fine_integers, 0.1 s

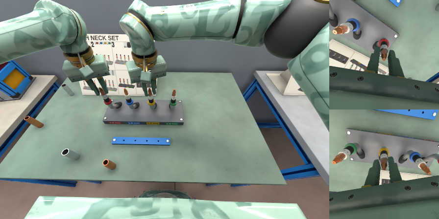R 475 64 191, 0 0 -100, -36 93 0, 19. L 473 244 193, 0 0 -100, -35 94 0, 19. Base. Camera 162 2 508, 59 1 -81, 2 -100 0
47466,6395,19134,-5788,30831,26,1930,47284,24371,19272,5596,-30871,-37,1945,0,0,0

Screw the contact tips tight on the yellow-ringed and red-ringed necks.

47428,6407,19179,-13328,28410,46,1930,47244,24387,19314,13267,-28419,-20,1945,-3,2,0
